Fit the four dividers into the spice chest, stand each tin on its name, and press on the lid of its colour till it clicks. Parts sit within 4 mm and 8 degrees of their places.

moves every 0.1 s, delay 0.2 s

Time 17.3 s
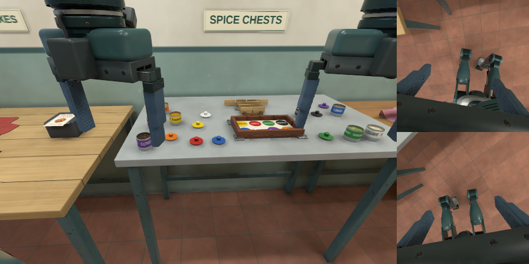C530 R556535311500600501595501468110e602494253 L475535308500600500595500468110e404490283 E519530

hold
R500498500 L500498500
R500493500e500494500 L500494500e500494500
R500487500e500486500 L500487500e500486500
R500481500e500480500 L500481500e500480500
R500476500e499478500 L500476500e500478500
R500473500e499477500 L500473500e501477499
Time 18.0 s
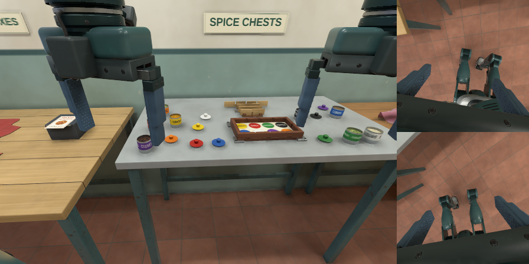C530 R556534311500600501595501468110e602494253 L475535309500600500595500468110e404490282 E519530

R500474500e499477500 L500474500e501477499
R500477500e500478500 L500477500e500478500
R500479500e500479500 L500479500e500479500
R500481500e500480500 L500481500e500480500
R500481500e500480500 L500480500e500480500
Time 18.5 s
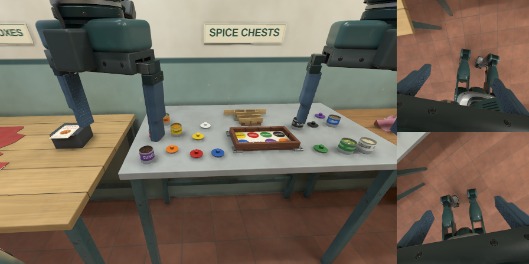C530 R556533311500600501595501468110e602494253 L475533309500600500595500468110e405489282 E519530

R500480500e500479500 L500479500e500479500
R500479500e500479500 L500479500e500479500
R500480500e500480500 L500480500e500479500
R500480500e500480500 L500480500e500480500
R500480500e500480500 L500480500e500479500
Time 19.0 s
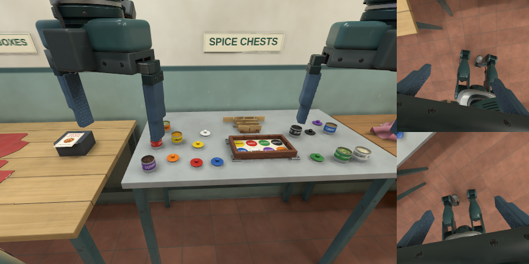C530 R556533311500600501595501468110e602494253 L475533309500600500595500468110e405489282 E519530

R500480500e500479500 L500481500e500480500
R500481500e501480500 L500482500e499480501
R500484500e502480500 L500484500e499480501
R500490500e502486500 L500490500e499485501
hold
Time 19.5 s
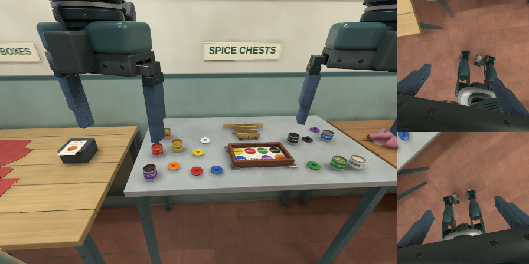C530 R556534311500600501595501468110e602494253 L475534309500600500595500468110e404489282 E519530

hold
hold
hold
hold
hold
R500500500 B505498502
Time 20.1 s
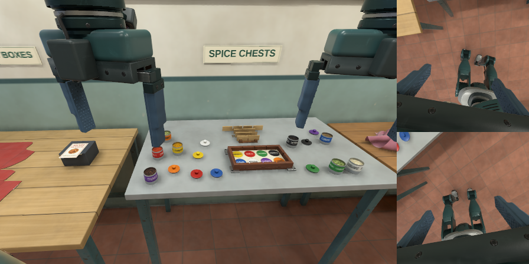C530 R556535311500600501595501468110e602494253 L475535309500600500595500468110e404490283 E519530

B512495505
B520492508
B528489511
B535487514
B542484518
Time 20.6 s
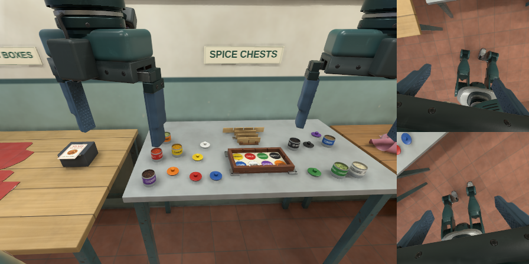C530 R556535311500600501595500468110e602494253 L475535309500600500595500468110e404490283 E519530

B548482520
B553480522
B557479523
B561477525
B564476526
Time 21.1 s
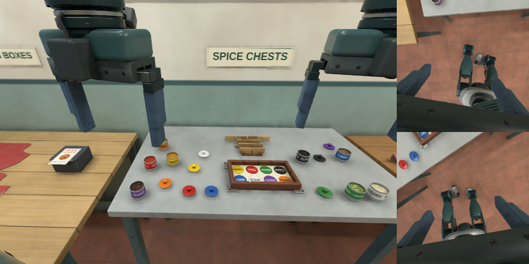C530 R556535311500600501595501468110e602494253 L475535309500600500595500468110e404490283 E519530

B568475528
B568475528
B569475528
B568475528
B566476527
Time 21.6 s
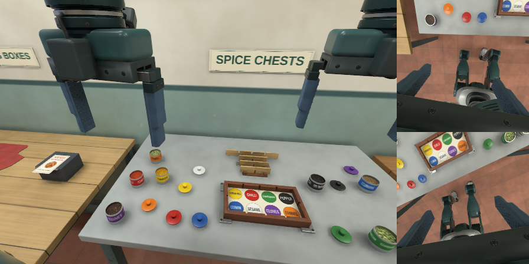C530 R556535311500600501595501468110e602494253 L475535309500600500595500468110e404490282 E519530

B564476527
B561477525
B557479523
B551481521
B545483519
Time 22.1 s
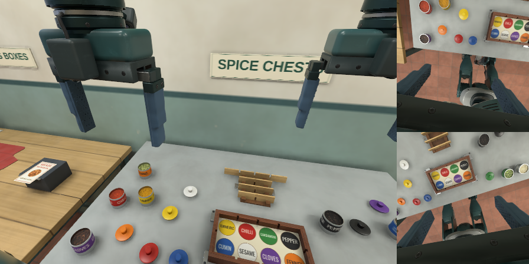C530 R556535311500600501595501468110e602494253 L475535309500600500595500468110e404490282 E519530

B540485517
B533487513
B526490510
B518493508
B511496505
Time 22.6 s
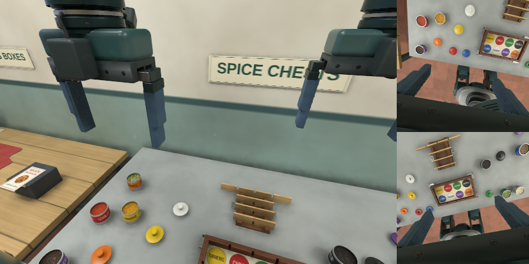C530 R556535311500600501595501468110e602494253 L475535309500600500595500468110e404490282 E519530

hold
hold
hold
hold
hold
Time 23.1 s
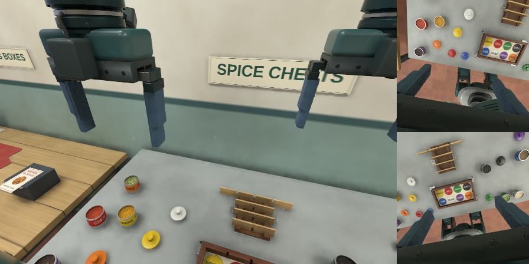C530 R556534311500600501595501468110e602494253 L475535309500600500595500468110e404490283 E519530

hold
hold
E499501
E486511
E462532
E438553
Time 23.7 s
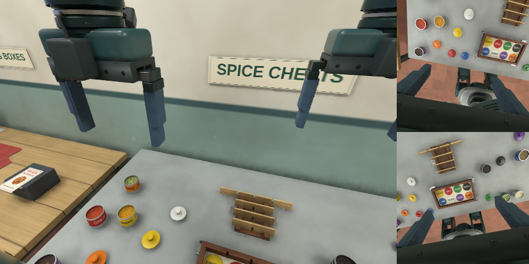C531 R555534312500600501595501469110e602494254 L474535308500600500595500469110e404489281 E518531

E428561
E441550
hold
hold
hold
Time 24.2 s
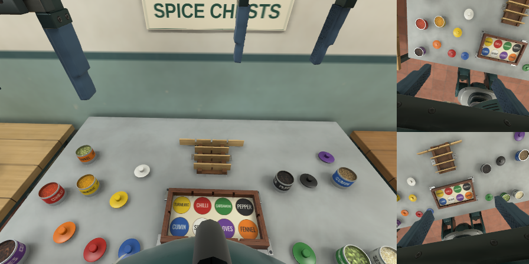C545 R529530325499600501600501498110e591489284 L452530298500600500600500498110e393485252 E501545

hold
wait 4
L498500501500499500500
L495500502501497500500
L491500503502495499500
L487500503502494499500e495503490
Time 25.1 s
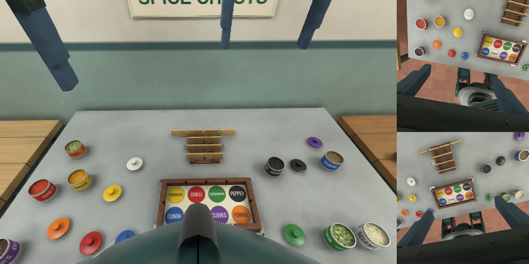C546 R527529326499600501600501500110e590489286 L450530298500600500600500501110e392485250 E500546

L484500503502493499500e495503487
L481500504502491499500e493505486
L477501505503489499500e490508485
L474503505503487498500e489510484
L472504504503486497500e488512482
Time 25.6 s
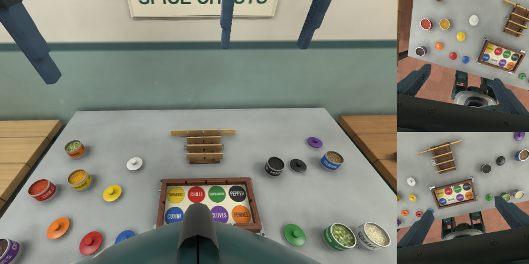C546 R527529326499600501600501500110e590489286 L442530300502600504599497514110e388488244 E500546

L470505503503486497500e488514482
L468507503503485497500e487516481
L468510502502485496500e487518482
L468513501501485495500e486521483
L469516501501485495500e486524484
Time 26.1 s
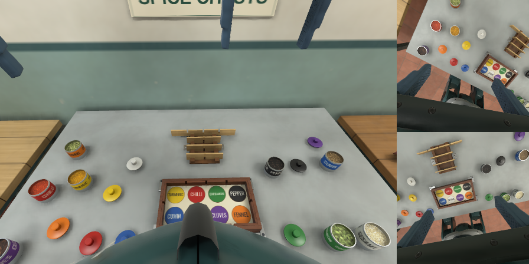C546 R527529326499600501600501500110e590489286 L427533302506599511591490539110e381496234 E500546

L471519500501486495500e486526486
L474523500500486494500e486528488
L478526501499487493500e487529492
L482528502498488493500e488530495
L486530503498490494500e489531499
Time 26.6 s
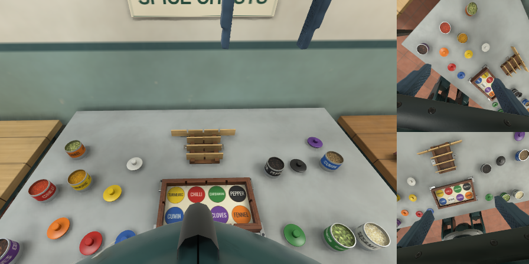C546 R527529326499600501600501500110e590489286 L411543302514598514576480562110e374511228 E500546

L491532504497491494500e490531502
L496533506497493495500e491531506
L501533507496495495500e492530511
L506532508496496496500e493529514
L509531509496497497500e495525517
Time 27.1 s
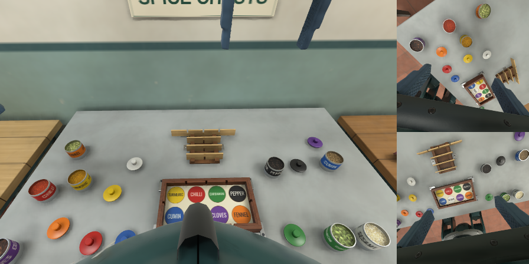C546 R527529326499600501600501500110e590489286 L406560304523596513562475574110e368527229 E500546

L513530510497499498500e496523519
L515528510496500499500e497520521
L517526509496501501500e499517523
L517524509497502502500e500513523
L518522508498503503500e501512524
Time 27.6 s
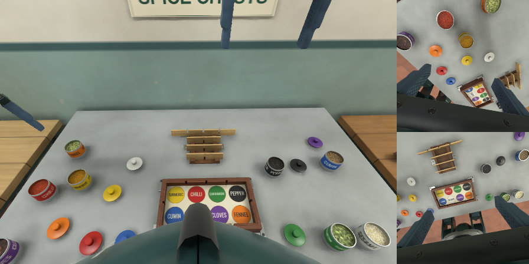C546 R527529326499600501600501500110e590489286 L412575309527596506559478578110e367538240 E500546

Re501499500 L517519508498503504500e502506524
Re500501500 L516517507498503505500e503502523
L515515508499503506500e503500524
Re500501500 L513514507499503507500e504498522
L510512505499502506500e503497519
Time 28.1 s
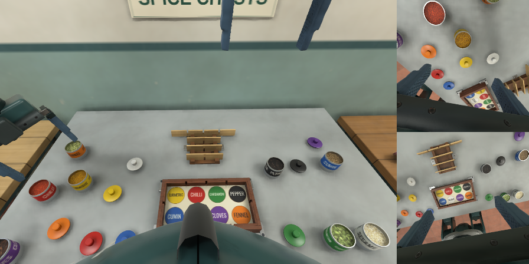C546 R527530326500600501600500500110e590489286 L421586313520598501564486575110e368542252 E500546

Re500500499 L507509505500502506500e504495517
L506508504500502506500e505494514
L504507504500502506500e505494514
L503506503500502506500e504495512
L502505502500502505500e504494510
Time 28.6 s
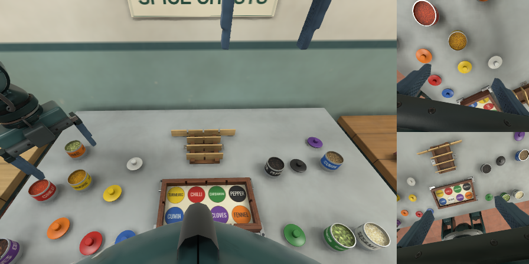C546 R527529326499600501600501500110e590489286 L426591316509600500568494573110e370539261 E500546

L501503502500501504500e504494509
L500502502501501503500e503496506
L500502501501501503500e502497504
hold
hold
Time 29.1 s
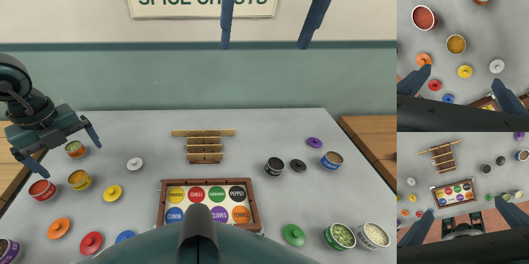C546 R527530326499600501600501500110e590489286 L426594317501600500571499571110e372537265 E500546

hold
hold
R498509505500505500460
R496519510500510500460
R494527514500515500460
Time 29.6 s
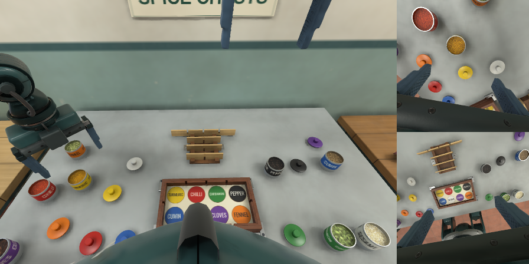C546 R527530327499600501600501497105e589489286 L426594317500600500571500571110e372537265 E500546

R494531516500517500460
R494533518500519500460
R493534518500519500460e490506511
R493533519500519500460
R493533518500519500462
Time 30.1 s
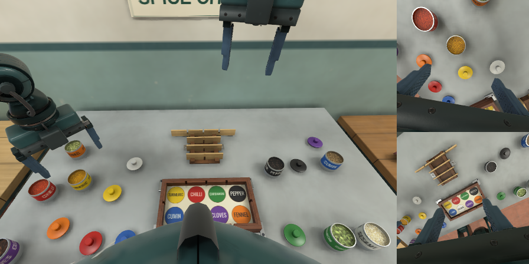C546 R524546335500600501594500467060e586493292 L426594317500600500571500571110e372537265 E500546

R493534518501519500500
R492533518501518500500
R493533518500518500500
R493534518500519501500e485511512
R493534518501519501500
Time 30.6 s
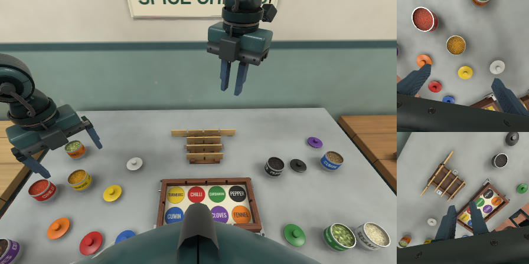C546 R520564345500600500578500437022e579499300 L426594317500600500571500571110e372537265 E500546

R493533517501519500500
R493533517500518500500
R493534518500518500500
R493534518501518500500
R493534518501519500500
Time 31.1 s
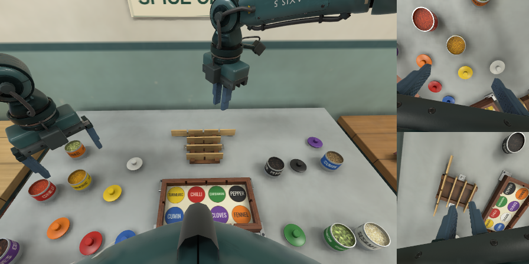C546 R516582354500600500552500415022e571507306 L426594317500600500571500571110e372537265 E500546

R493534518501519500500e485526512
R493535518500519500500e485530512
R493536518500518500500
R493535518501518500500e483532509
R494532515501516500500e486532507
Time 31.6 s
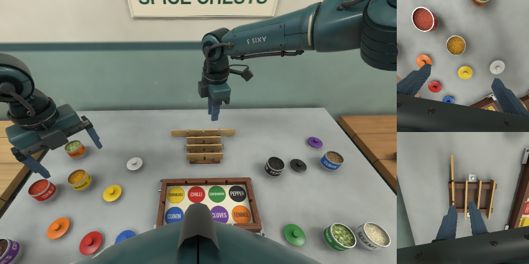C546 R513601364500600500520500402022e562521312 L426594317500600500571500571110e372537265 E500546

R495528512500513500500e487528504
R497516507
R499505502501502500500
hold
R500499500
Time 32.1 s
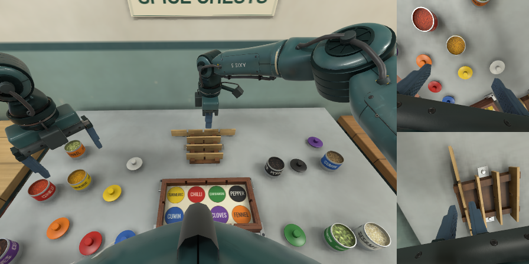C546 R511612369500600501502501400022e556532314 L426594317500600500571500571110e372537265 E500546

R500501500
R501511499
R502521498
R501524499
R500521500
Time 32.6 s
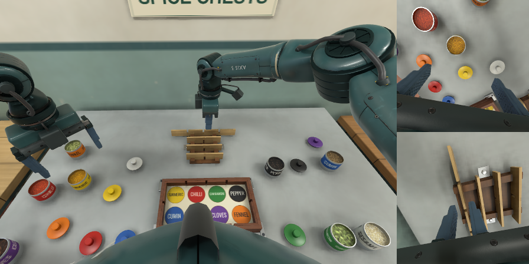C546 R511616369500600501501501400022e556534315 L426593317500600500571500571110e372537265 E500546

R500514500
R500509500
hold
hold
hold
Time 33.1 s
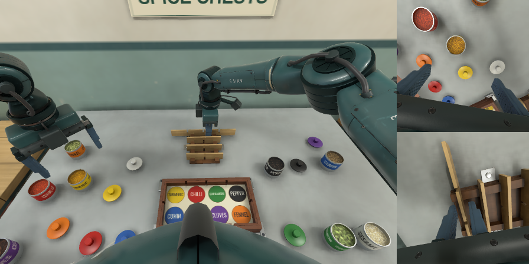C546 R511622369500600501501501400022e555539315 L426594317500600500571500571110e372537265 E500546

R500500500500500500478
hold
hold
hold
hold
hold
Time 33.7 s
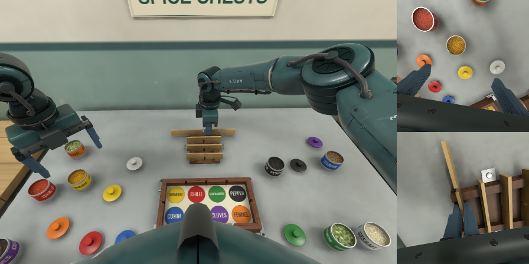C546 R511622369500600501502501400004e555539315 L426594317500600500571500571110e372537265 E500546

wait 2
R500486500
R500470499
R500458495
R501456488
R501468472500500501500
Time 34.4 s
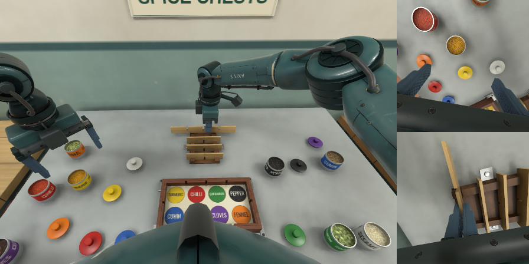C546 R511614368500600501502501400004e558531314 L426594317500600500571500571110e372537265 E500546

R502482455
R502494446499500501500e524470490
R502499445e519474490
R502503445498501501500e515478490
R502505446
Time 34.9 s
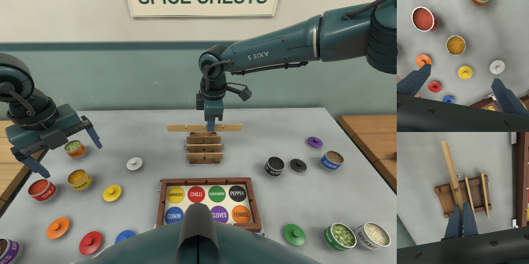C546 R511603349499600502502502400004e570515310 L426594317500600500571500571110e372537265 E500546

R502506445499501501500
R502508445
R502510447499500501500
R501513449499500501500
R501515458e488493499
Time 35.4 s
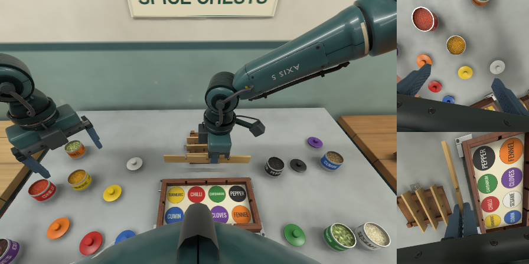C546 R512606320497600501500501400004e573507306 L426594317500600500571500571110e372537265 E500546

R501516469e490502503
R501511483
R500505494
hold
hold
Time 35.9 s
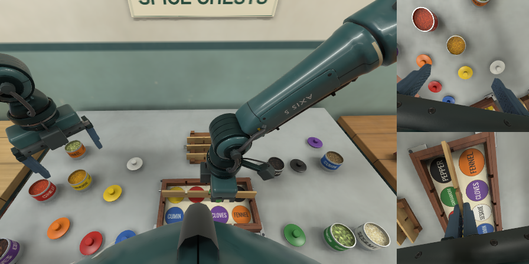C546 R513613304496600500500500400004e569507306 L426594317500600500571500571110e372537265 E500546

R498499498500499501500
R497500496
R497505497501499501500
R499509499
R500507500
